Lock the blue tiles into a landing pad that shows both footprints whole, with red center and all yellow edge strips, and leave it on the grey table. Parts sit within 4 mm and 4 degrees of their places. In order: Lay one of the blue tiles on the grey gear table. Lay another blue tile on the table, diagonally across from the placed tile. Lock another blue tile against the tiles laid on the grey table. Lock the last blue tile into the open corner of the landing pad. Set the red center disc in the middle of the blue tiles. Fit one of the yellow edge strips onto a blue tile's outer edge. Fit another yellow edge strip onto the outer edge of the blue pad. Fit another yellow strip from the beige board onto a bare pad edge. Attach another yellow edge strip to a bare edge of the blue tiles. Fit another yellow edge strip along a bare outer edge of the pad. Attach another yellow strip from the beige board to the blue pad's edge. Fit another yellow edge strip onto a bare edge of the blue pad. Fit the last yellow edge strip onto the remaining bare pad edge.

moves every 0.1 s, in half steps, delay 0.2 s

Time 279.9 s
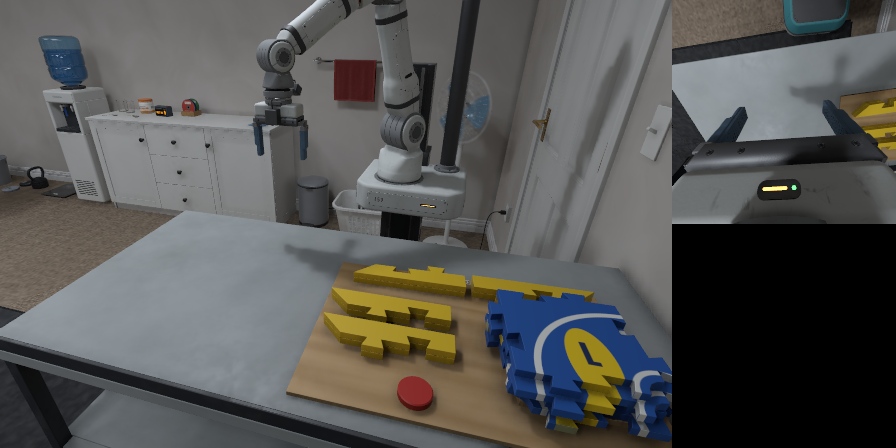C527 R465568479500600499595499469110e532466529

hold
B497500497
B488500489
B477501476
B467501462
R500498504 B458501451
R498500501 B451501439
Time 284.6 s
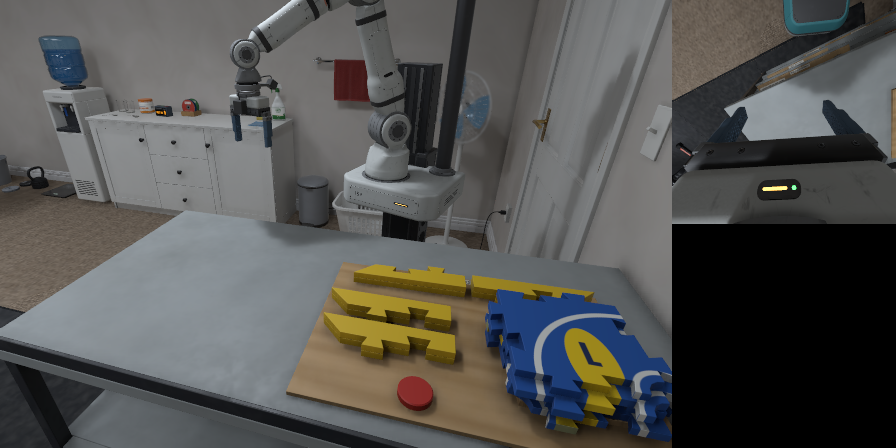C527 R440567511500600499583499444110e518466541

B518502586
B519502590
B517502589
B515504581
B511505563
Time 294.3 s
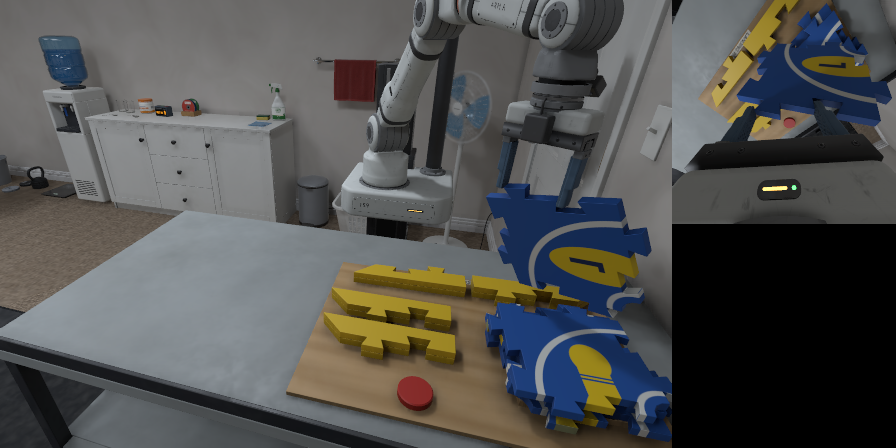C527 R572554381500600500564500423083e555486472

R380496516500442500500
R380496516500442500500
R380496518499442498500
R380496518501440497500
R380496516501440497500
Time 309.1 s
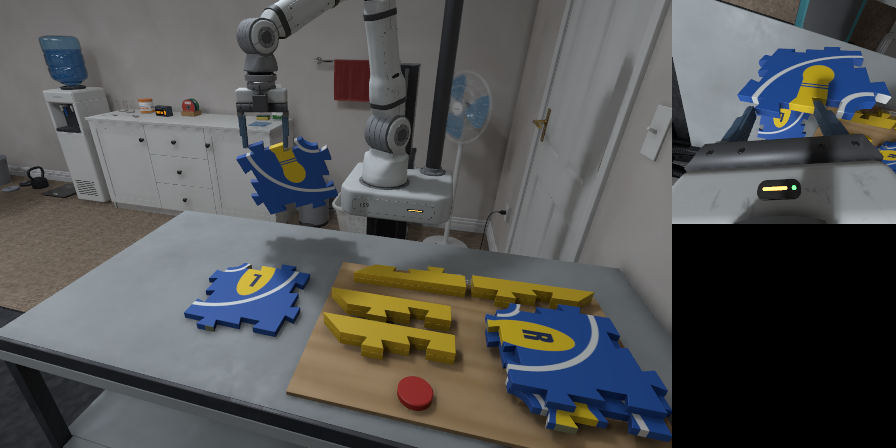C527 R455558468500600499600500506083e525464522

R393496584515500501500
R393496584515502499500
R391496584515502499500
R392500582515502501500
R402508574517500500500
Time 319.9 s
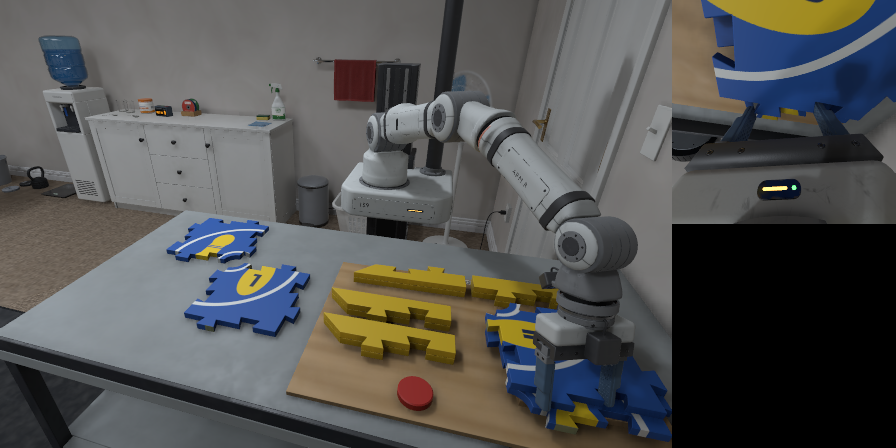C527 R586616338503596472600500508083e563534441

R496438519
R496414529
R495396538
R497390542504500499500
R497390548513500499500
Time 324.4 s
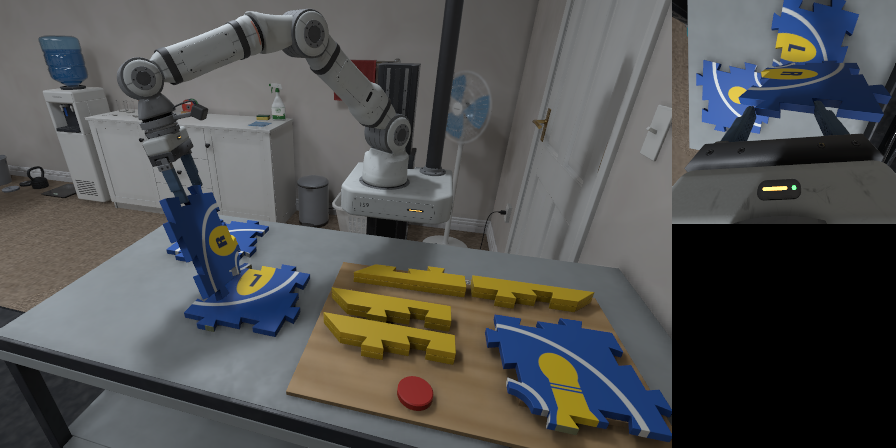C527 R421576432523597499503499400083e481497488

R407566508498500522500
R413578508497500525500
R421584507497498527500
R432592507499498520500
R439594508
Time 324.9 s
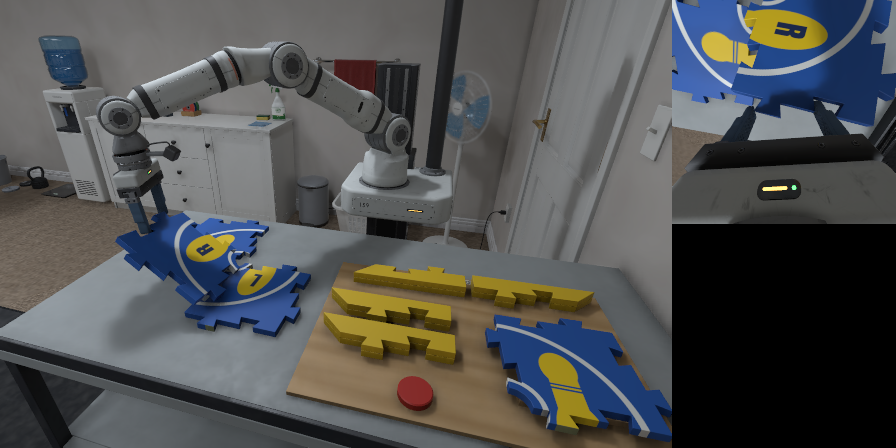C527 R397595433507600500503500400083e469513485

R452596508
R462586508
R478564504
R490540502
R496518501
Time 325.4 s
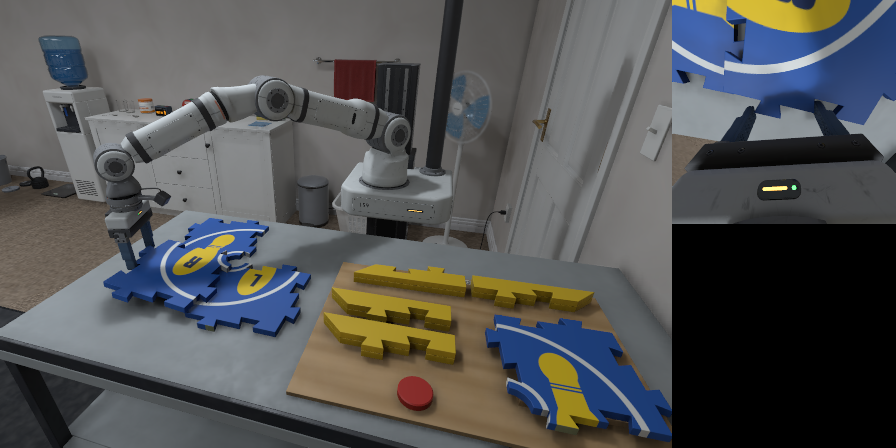C527 R384619435501600500503500400083e460531484

hold
hold
R500500500
hold
hold
hold
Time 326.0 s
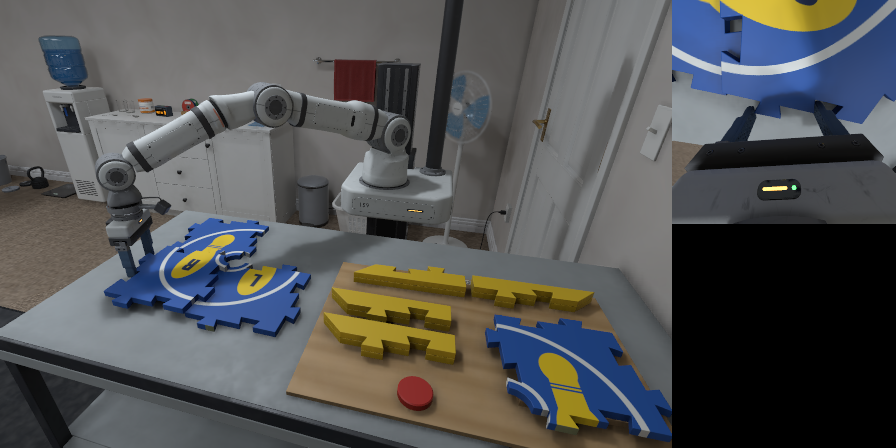C527 R384622436500600500504499400083e458535483

hold
R500500500
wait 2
R500500500501496502500
R498500501501494502500
R493500503
R491502504500496500500
R493506503
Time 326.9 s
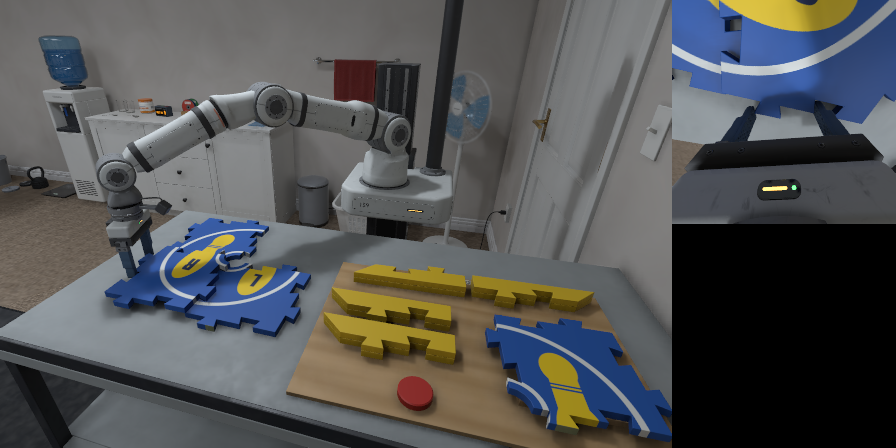C527 R383623435500600500506500400083e459535483

R496510501
R500510500
R502510499
R503504501
hold
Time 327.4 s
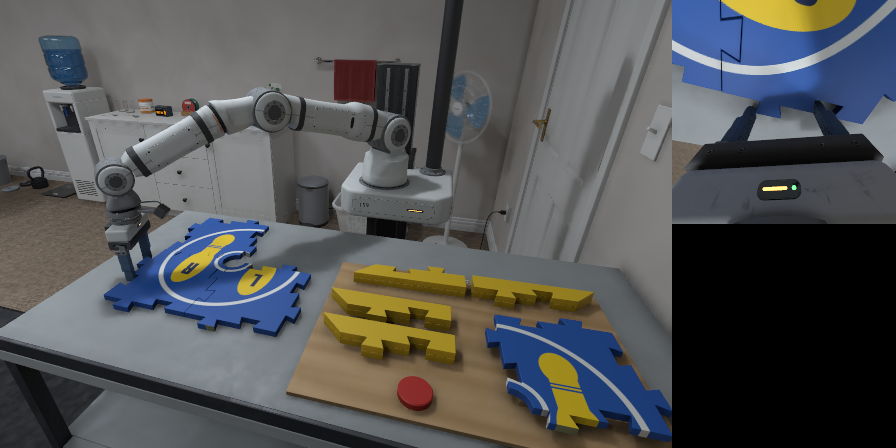C527 R382625436500600499507499400083e458538483

R500500500
hold
hold
R500500500500500500510
R500500500500500500509
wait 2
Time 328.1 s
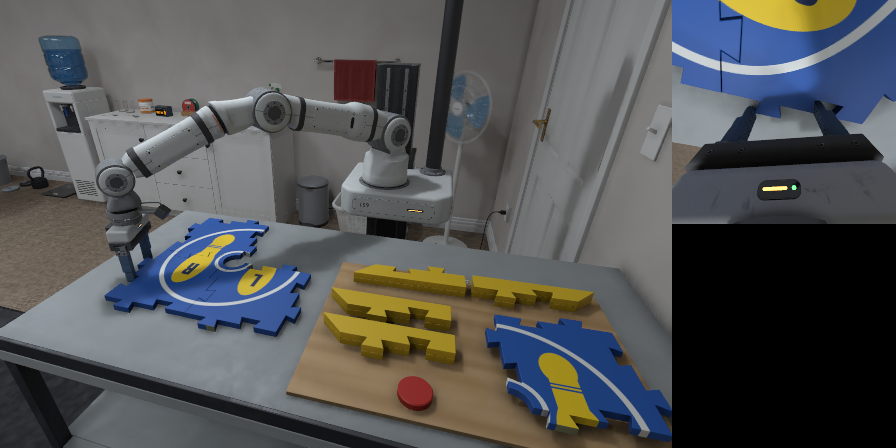C527 R382626436500600499507499400083e457538483

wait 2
R500494500
R500482500
R503460501
R506440500500496500500
R518434497500488500500
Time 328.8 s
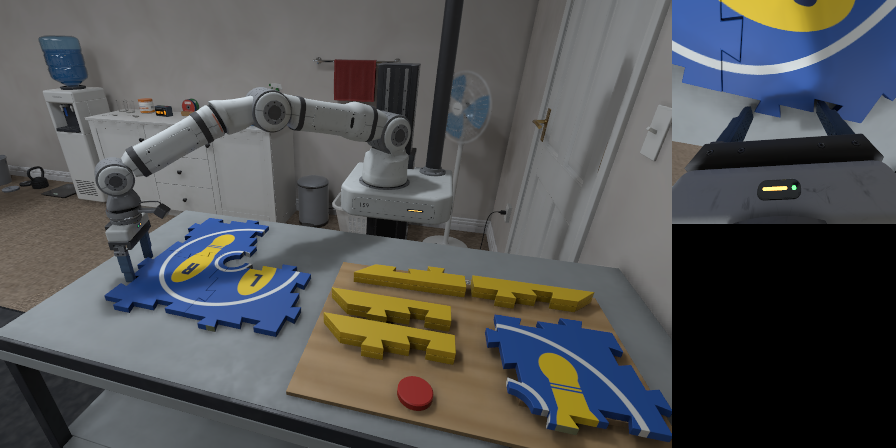C527 R382624436500600499507499400092e458538483

R538444492502478499500
R561462485502464499500
R584482479500450500500
R598494476500440500500
R608498474500436500500
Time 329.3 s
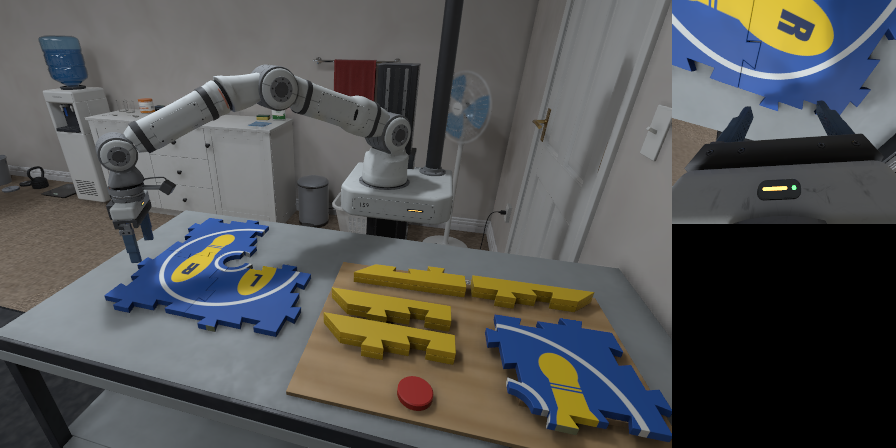C527 R389611434500600500522500402092e463523484

R610500473499434498500
R612500472501432497500
R609498471502432499500
R611498471500432500500
R610500473499434498500
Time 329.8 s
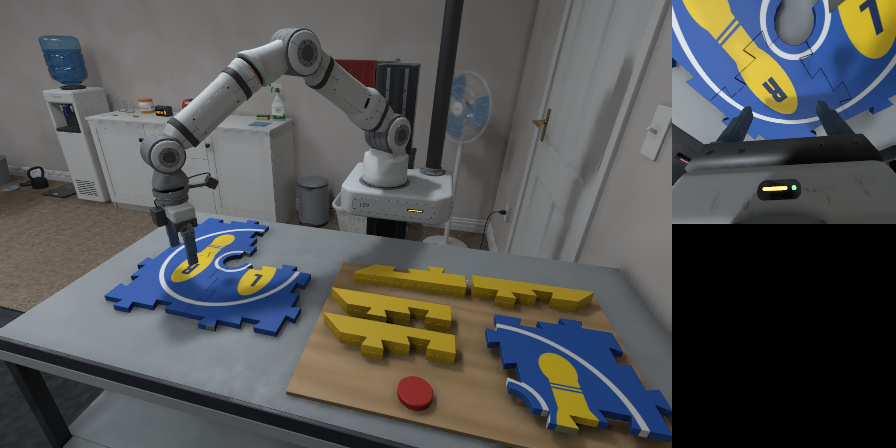C527 R417610428500600499572500430092e478505481

R610500473499434498500
R609500471500434500500
R612498472502432499500
R610498473502432499500
R608500474499434498500
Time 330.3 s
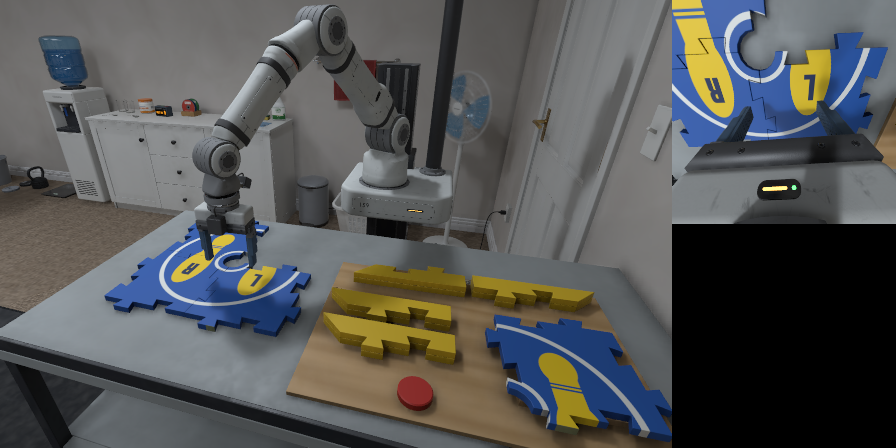C527 R445610420500600499599500484092e493494478

R610500473499434498500
R610500473500434500500
R609498471500432500500
R609500471500432500500
R610500473501434497500
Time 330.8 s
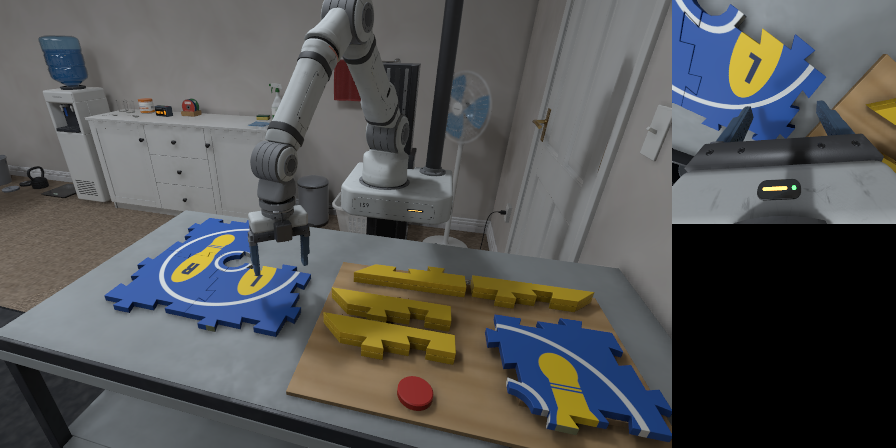C527 R474610414500600500590501543092e508489475

R610498473501434497500
R610498473500434500500
R609500471500434500500
R609500471500434500500
R609500471499434498500
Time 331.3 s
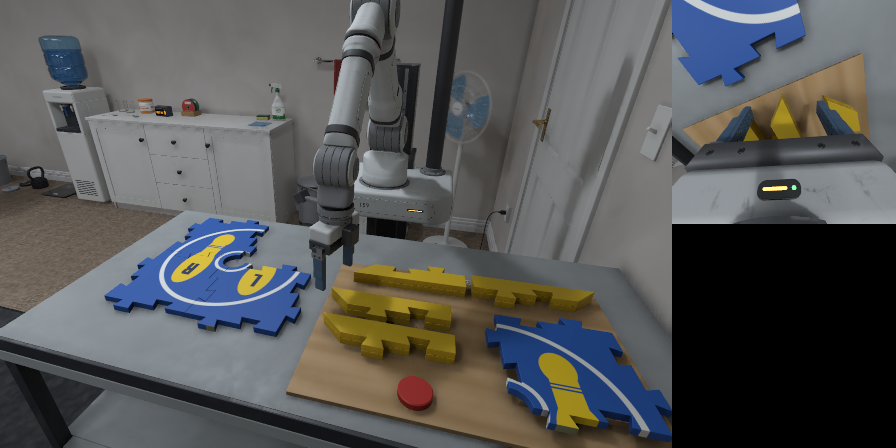C527 R503610407500600500549500587092e522487472

R610498473499432498500
R610500473500432500500
R610500473500434500500
R609500471502434499500
R609498471501434497500
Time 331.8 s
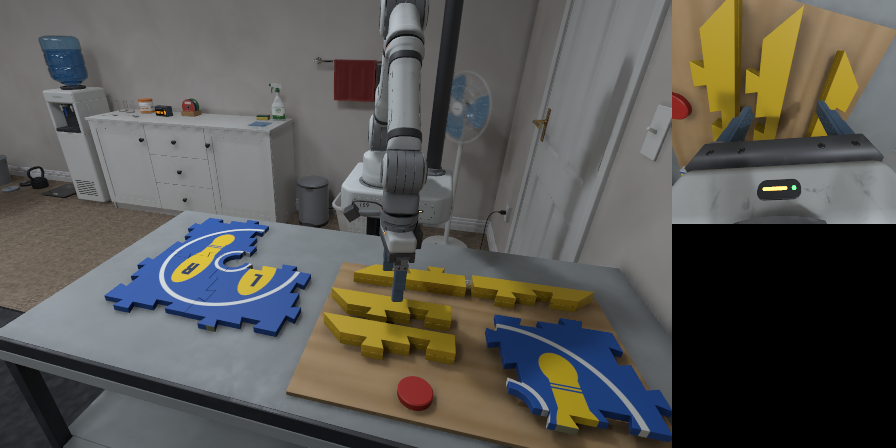C527 R532610400499600499490501599092e536487469

R610500473499434498500
R610498473500434500500
R610500473500432500500
R611500471500432500500
R609500471499434498500
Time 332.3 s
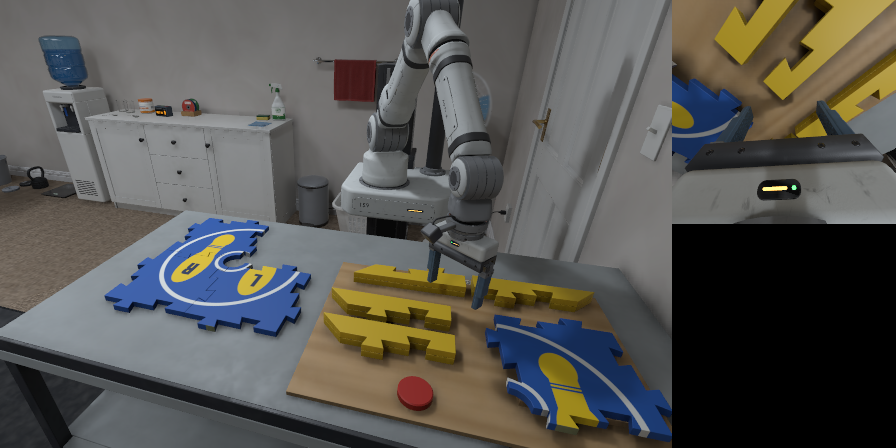C527 R560610393500600500435500576092e550492465

R609498471499434498500
R608500474500434500500
R601502474500438500500
R591506476500446500500
R568510483499458498500
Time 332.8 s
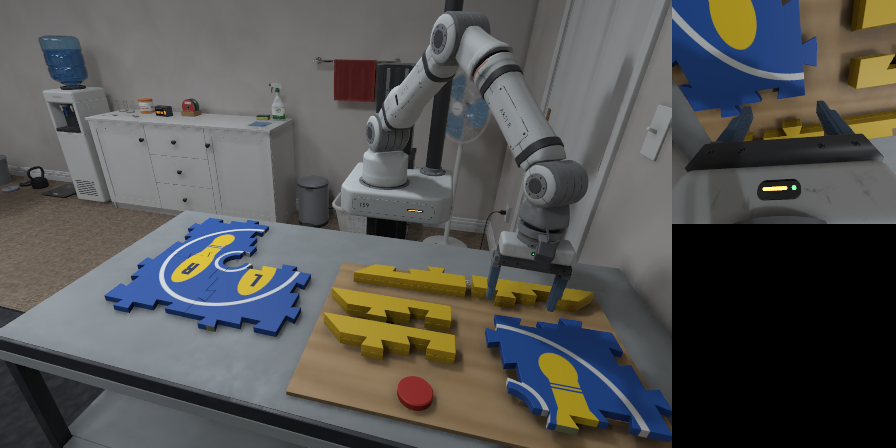C527 R589610386500600500403500525092e565500460

R543516490499474498500
R521512494500488500500
R506506498500496500500
R500502500
hold
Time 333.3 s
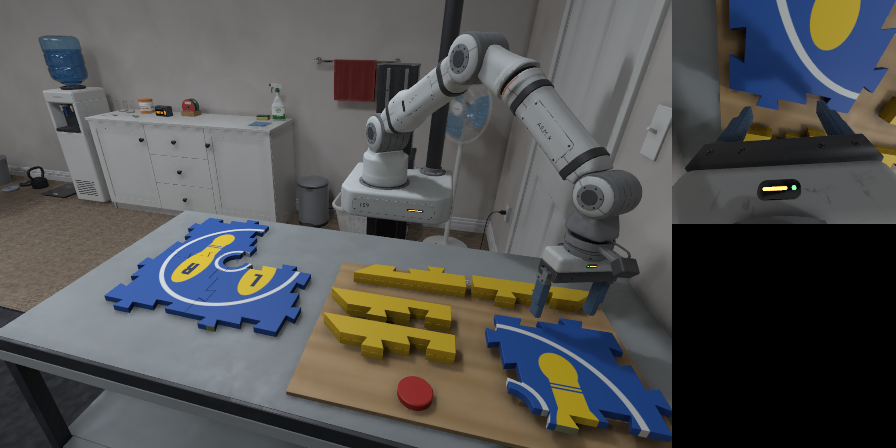C527 R605613382500600500400500493092e573508457

hold
hold
R501506502
R503514503
R506526504
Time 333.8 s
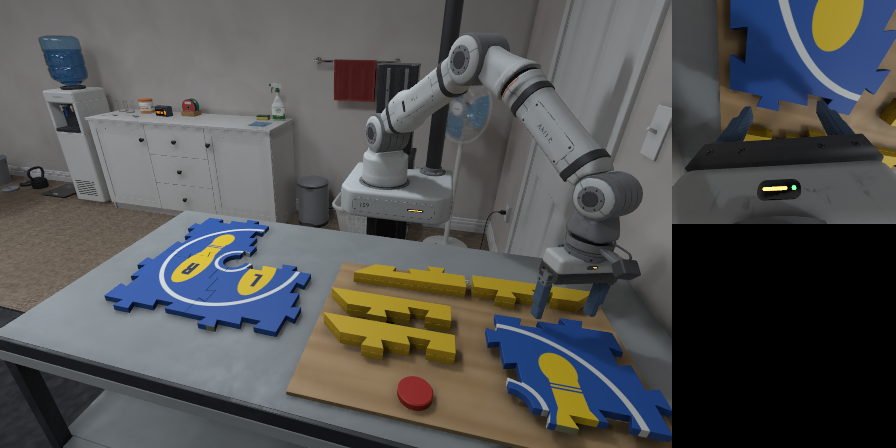C527 R605613382500600500400500492092e573508457

R506532504
R502528506
R501520502500500500460
R500512500500500500460
R501506497500500500460
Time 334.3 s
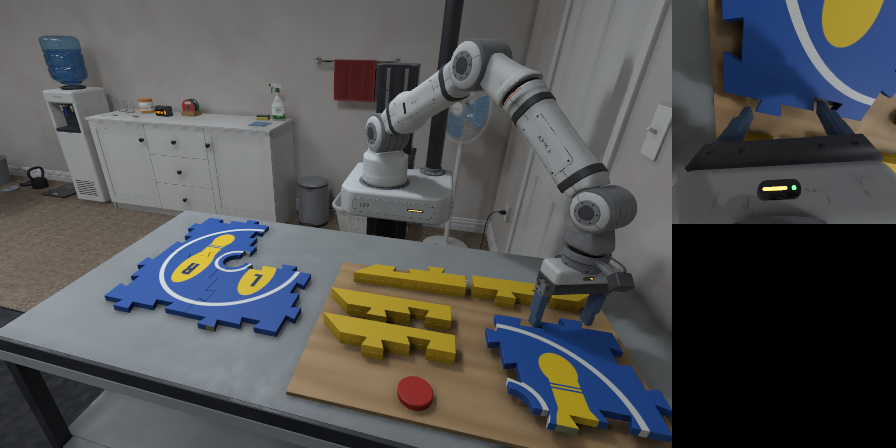C527 R606620383500600500400500493092e574511456

R499500498500500500460
R499498498500500500490
R500498500500498500490
R500498500500500500490
R500498500500500500500
hold
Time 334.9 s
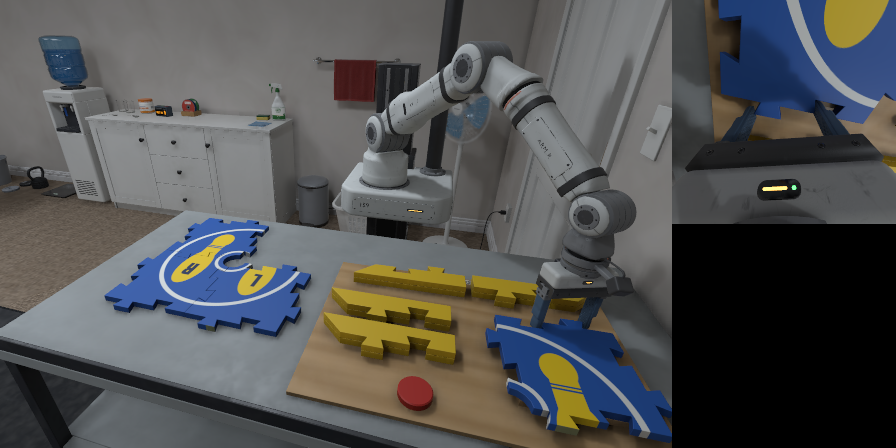C527 R606621383500600500400500492083e575512455

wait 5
R500484500
R499466498
R499438492
R499412487
R502396478
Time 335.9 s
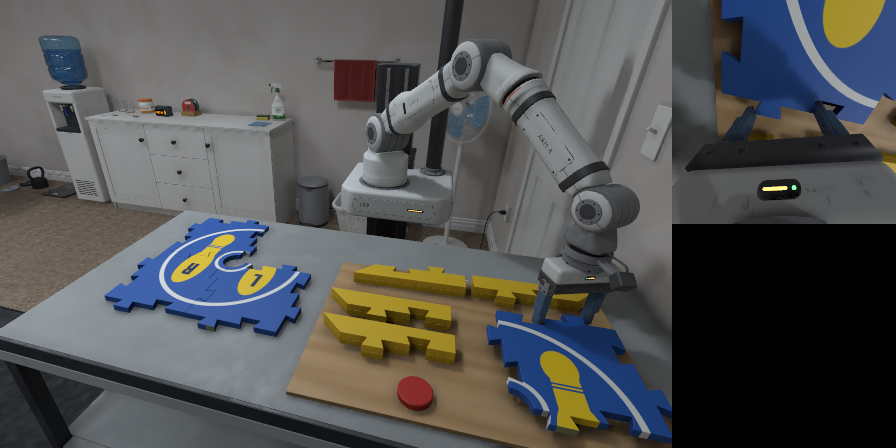C527 R606617382500600501400501492083e574511456

R502390467
R502396454
R502400444
R502408437
R502416437
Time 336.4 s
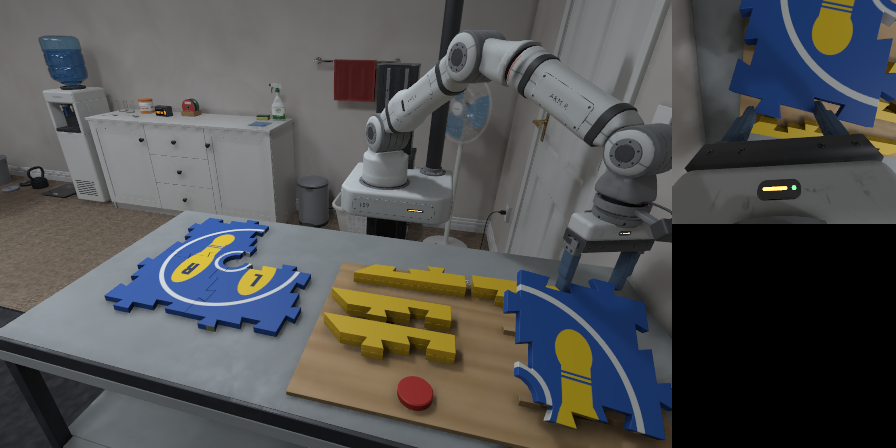C527 R607591374500600501400501492083e572507458

R491424459
R478428483
R475424501496502501500
R478426510
R483440513498506501500
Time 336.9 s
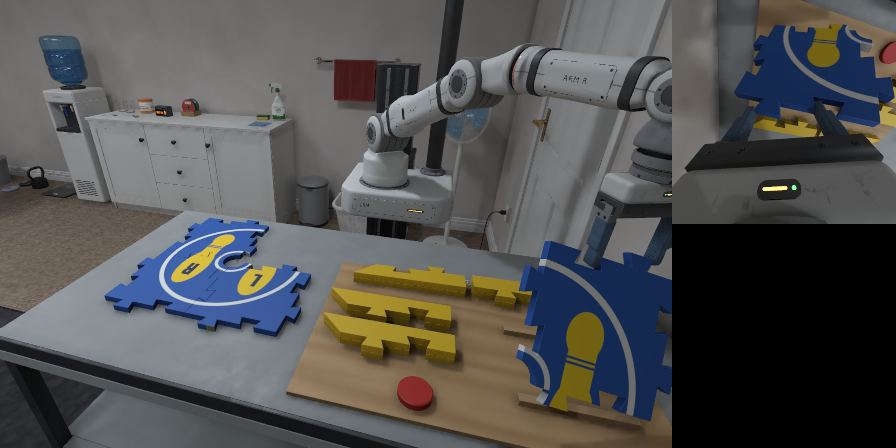C527 R604571363501600501400501492083e572519450

R482454515498514501500
R477472517498526501500
R472484517496538501500
R464492518497550503500
R458494520499556503500
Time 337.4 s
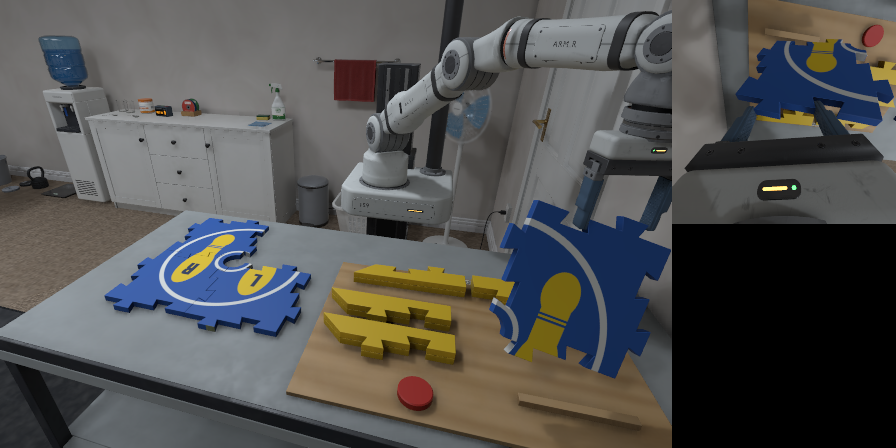C527 R599560367501600500400501506083e569510454

R457496523498558501500
R457496523498558501500
R457494523499558503500
R458496520499558503500
R458496520499560503500
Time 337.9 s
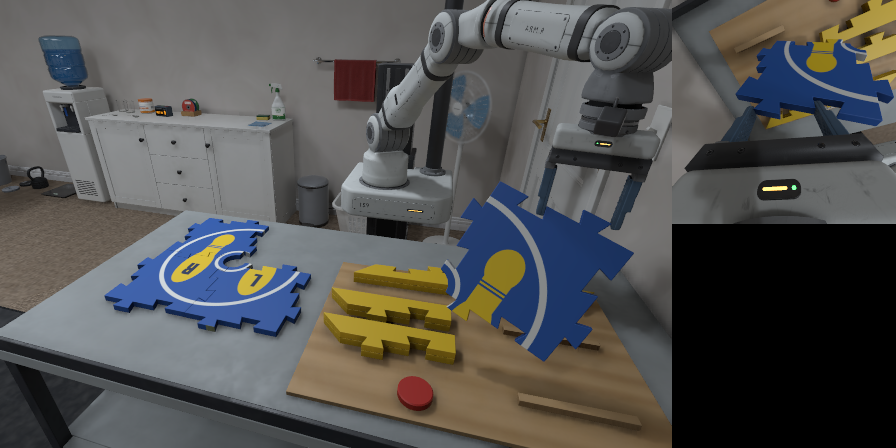C527 R588560372501600500416501555083e562498461

R457494523499560503500
R457494523499558503500
R457496523499558503500
R457496521499558503500
R459496522501558502500
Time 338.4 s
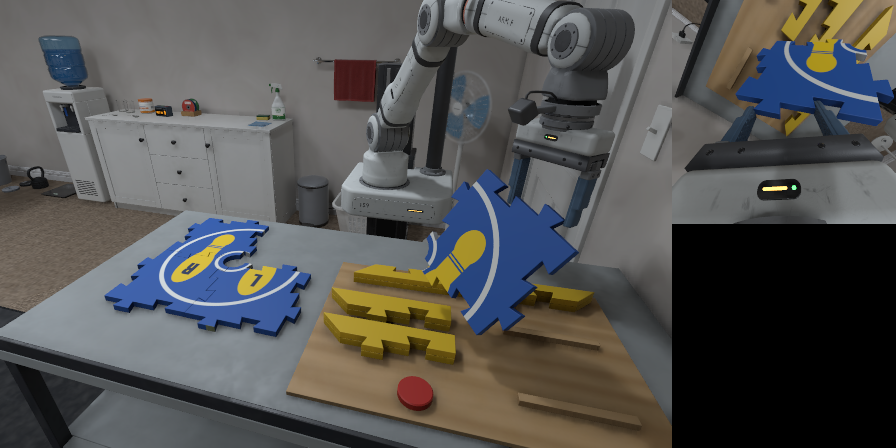C527 R578559377501600499457501590083e556490468

R459498522501560502500
R457496523501560502500
R457496523501558502500
R457496523501558502500
R459496522501558502500
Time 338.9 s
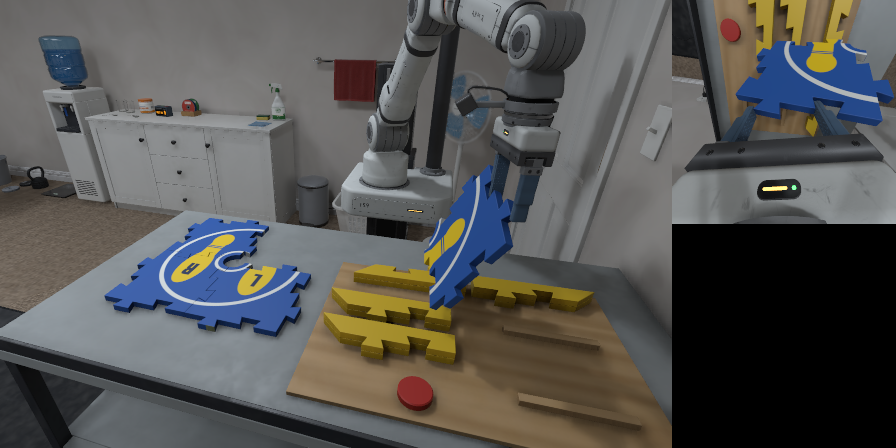C527 R567559382500600499510501599083e551484473

R457496521501558502500
R457496523503558501500
R457496523503558501500
R459496522503560501500
R459496522503560501500
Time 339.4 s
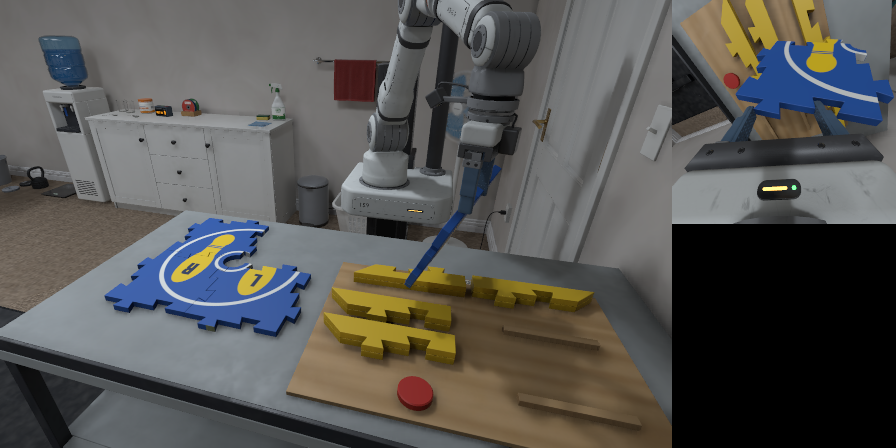C527 R556560388500600499559501580083e546480479

R457496523503558501500
R457496523502558499500
R457496523502558499500
R459496522502558499500
R459496522503558501500
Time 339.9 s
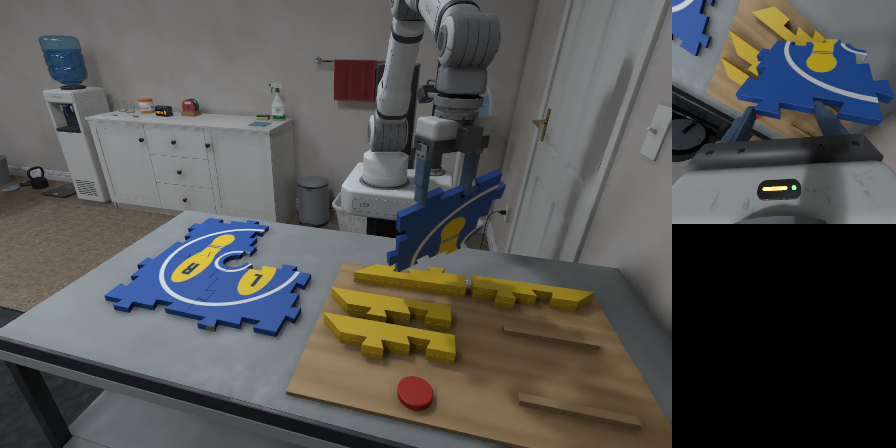C527 R545560393500600499592500538083e542477483

R459496522502560499500
R457498523502560499500
R459496522502558499500
R460496524502558499500
R459496522499560498500
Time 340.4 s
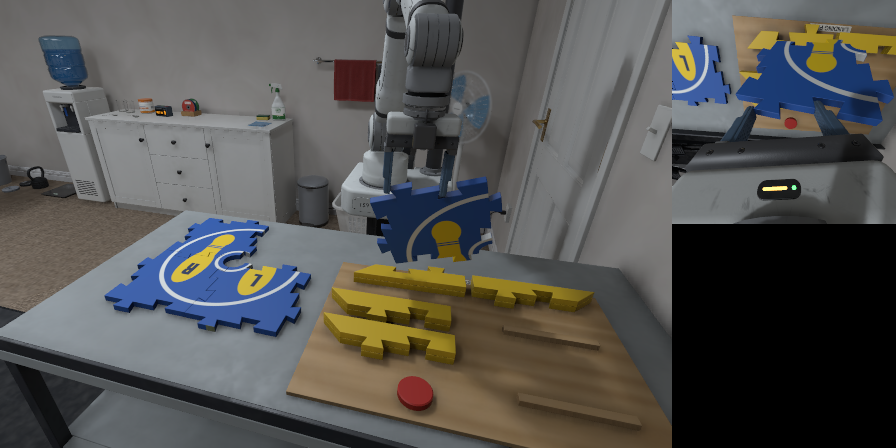C527 R533560398500600500599500485083e538474487

R457496523499560498500
R459496522501558497500
R459496522502558499500
R459496522502558499500
R459496522499558498500
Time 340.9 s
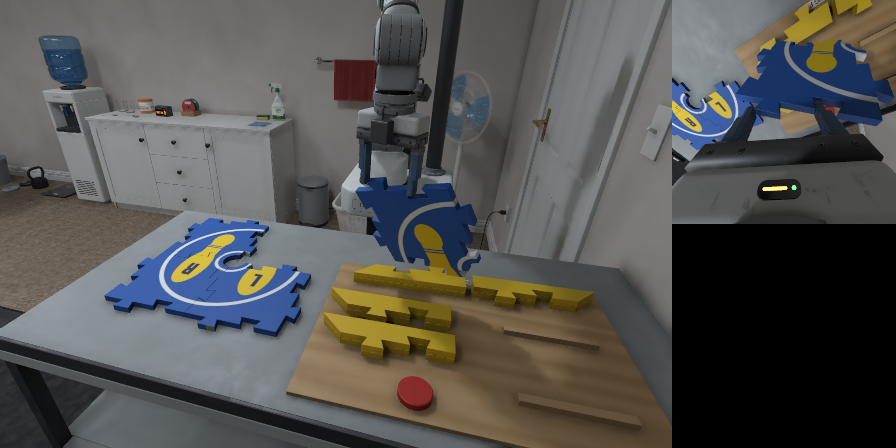C527 R523560403500600500577500436083e535472492

R461496521499558498500
R459496522499560498500
R459496522499560498500
R459496522499558498500
R459496522499558498500
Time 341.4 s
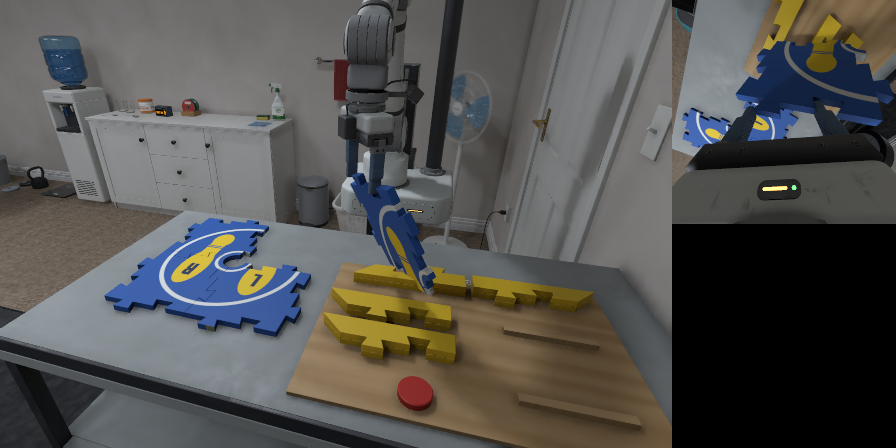C527 R512560409500600500533500405083e531471495

R461496521499558498500
R458496520497560499500
R458496520497560499500
R459496522499558498500
R461496521500558500500
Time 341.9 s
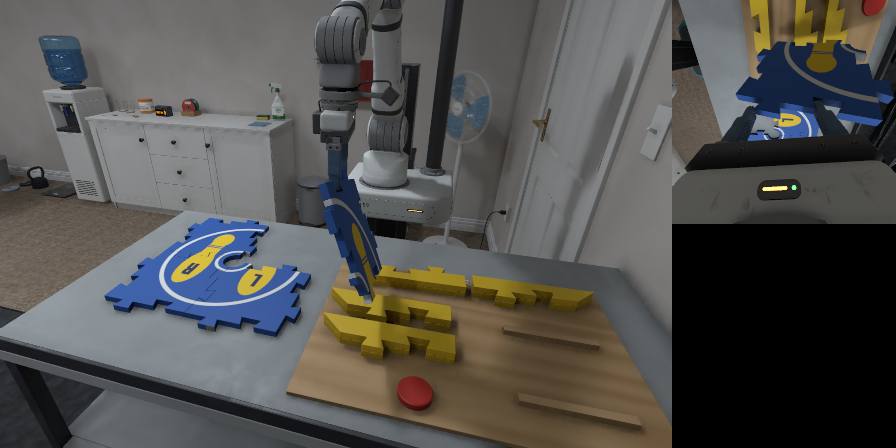C527 R500560414500600500479500402083e528470498

R461496521497558499500
R461498521494558496500
R458498520491558493500
R458496520488558492500
R460496519486558492500
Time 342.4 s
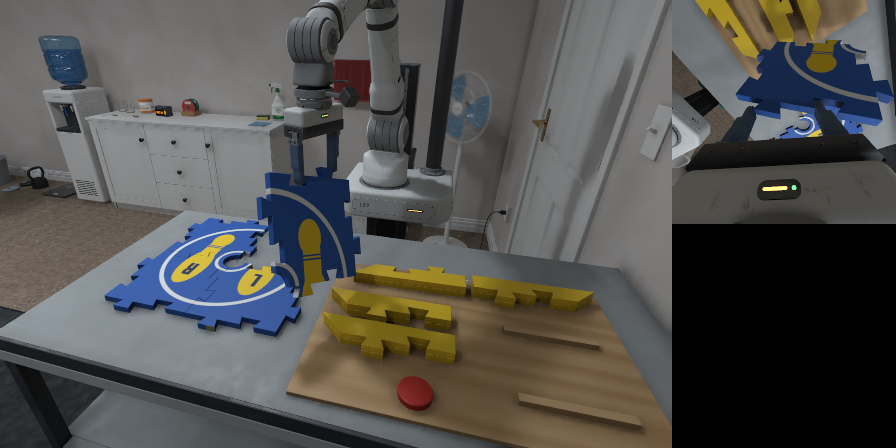C527 R490560419502600499432501427083e525470500

R461496521485560493500
R462496519485556495500
R475496514490534497500
hold
R500496500498500501500
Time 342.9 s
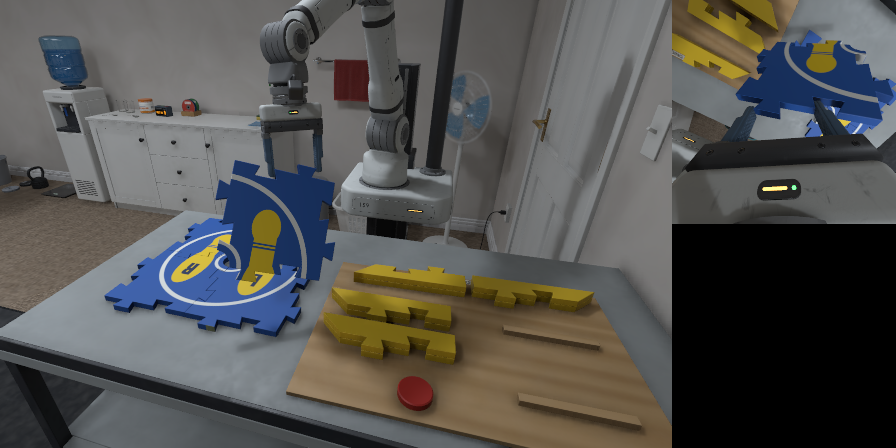C527 R479560424505599486404501471083e523468506

hold
R498498501496504501500
R487500505492518501500
R478506510487534501500
R477516513485532499500
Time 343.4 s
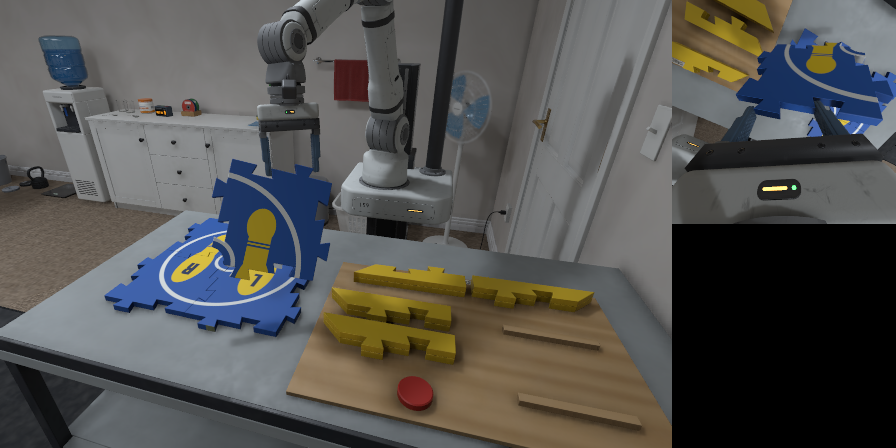C527 R479560424505599485403501474083e522468507

R485528510485522499500
R494538513489510500500
R499542524
R503534548
R504524571
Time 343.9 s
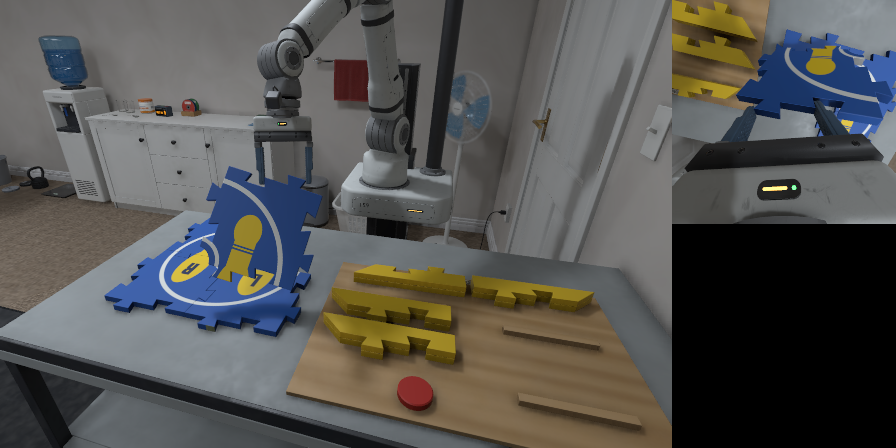C527 R474568428502597475400501495083e522467510

R506524590501500502500
R507530598505500502500
R507542598511500502500
R505550597515500501500
R506562594520500501500
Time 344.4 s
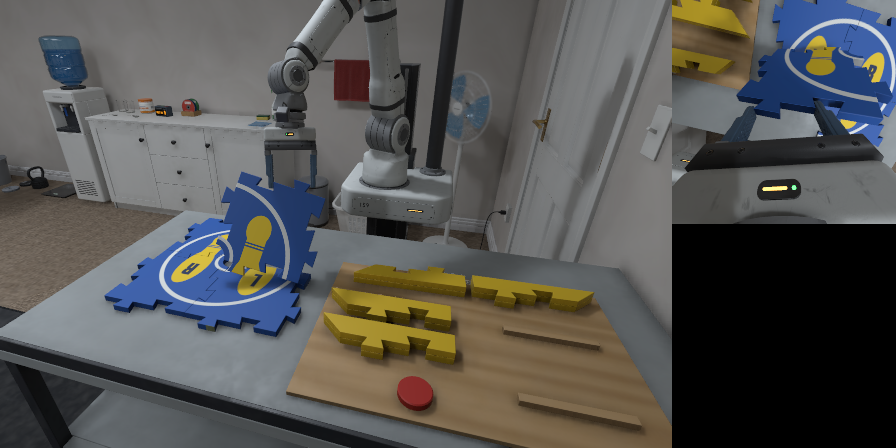C527 R475576448501597477400500495083e525465517

R506572588522498502500
R509582580525498503500
R509586574524498501500
R509594563
R509596552507500502500
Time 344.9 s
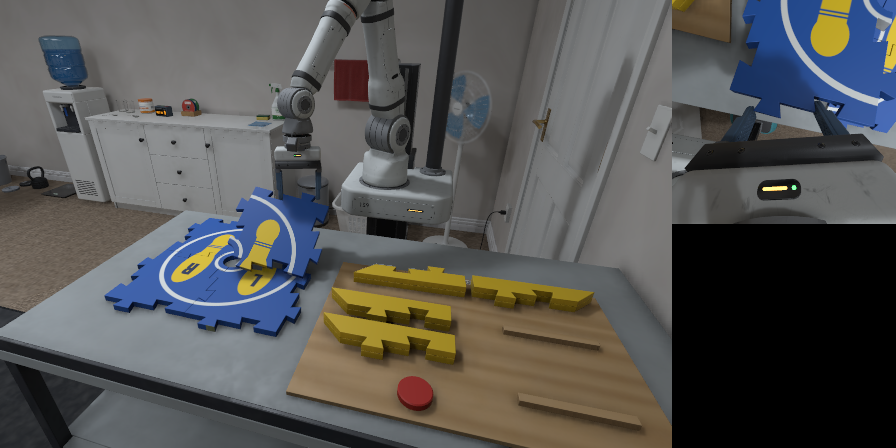C527 R477595471500600494400500495083e522465518

R510594543
R510586532503498501500
R508564521
R504540509
R501518504
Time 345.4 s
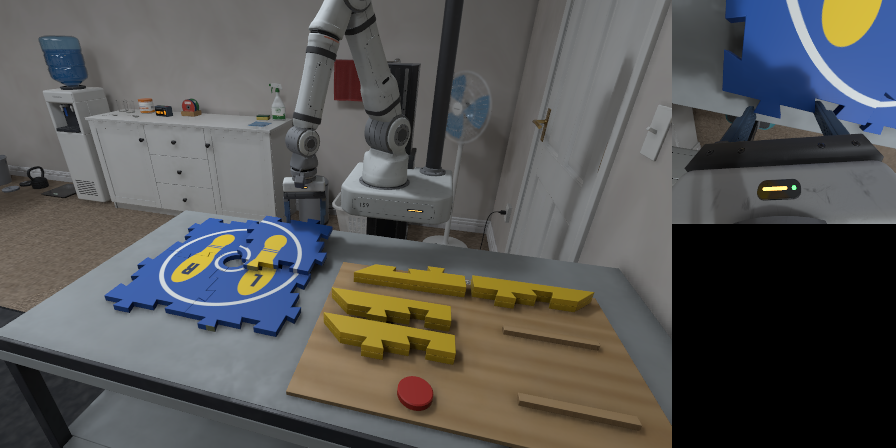C527 R479619482500600498400500495083e507472507

hold
hold
R500498500502500499500
hold
hold
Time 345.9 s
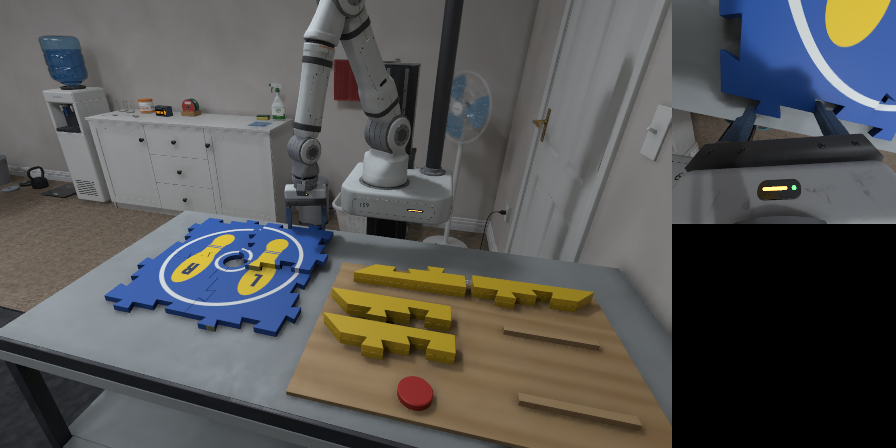C527 R479622483500600499400500494083e503475503

hold
hold
hold
R499500498
hold
hold
